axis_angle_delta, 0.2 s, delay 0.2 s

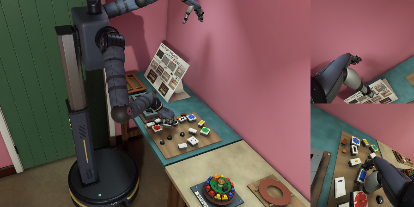R 353 -299 847, 0 0 -100, 90 -44 0, 36, tips 15 22 124, 24 73 125, 6 73 125, -10 40 61, -21 40 55. L 607 -65 1372, 0 0 -100, -100 0 0, 96, tips 15 12 123, 21 -106 124, 4 -106 125, -13 -107 122, -28 -104 102. Base. Camera -242 -1384 1853, 35 74 -57, 91 -41 3

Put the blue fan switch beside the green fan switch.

right position: 0.5 3.8 4.7; rotation: -0.51 -0.07 0.86 6.5; gripper: 2.2; thumb: 0.1 1.8 -0.4; index: -0.2 -1.0 -0.2; middle: 0.0 -1.0 -0.3; ring: 0.0 0.0 -0.3; little: 0.0 0.1 -0.3
left position: 0.0 0.0 0.0
base: 0.0 0.0 0.0
